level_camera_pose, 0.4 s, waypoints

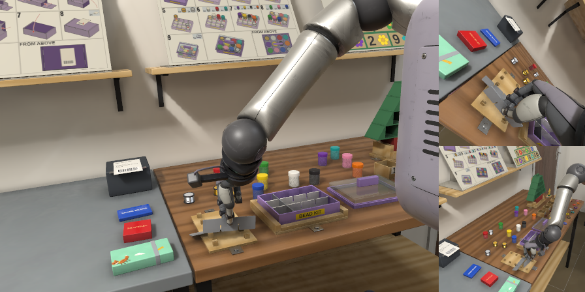R -2 309 608, 0 100 0, -21 0 98, 0, tips 13 33 104, 20 44 105, 6 44 106, -9 35 51. Base. Camera 367, -2 26 97, 100 7 0
R499577402500600500479500598000t500500500i500500500m500500500r500500500 B500500500

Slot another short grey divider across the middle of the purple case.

R506569407500600500503500600000t500503499i500499500m500497499
